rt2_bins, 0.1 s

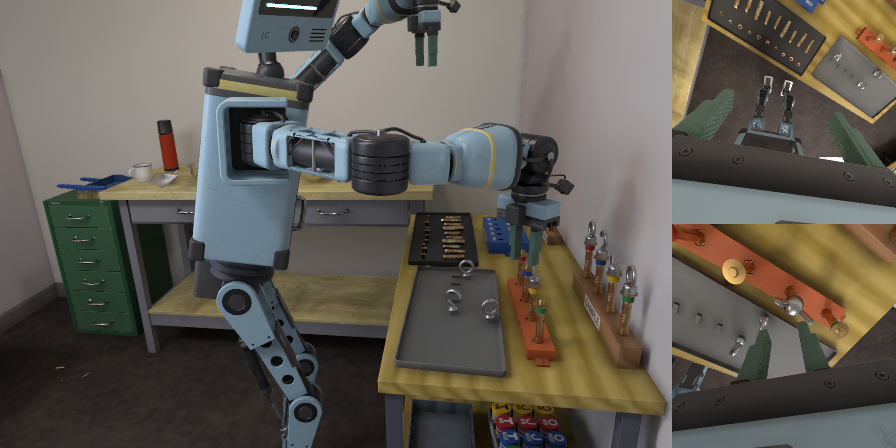R 521 -449 162, 0 0 -100, 42 -91 0, 32. L 453 27 537, 1 0 -100, 0 -100 0, 110. Base. Camera 72 -1334 558, 8 95 -31, 99 -10 -6

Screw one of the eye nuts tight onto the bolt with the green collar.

0 122 132 124 128 128 113 180 128 128 128 128 128 128 0 128 128 128
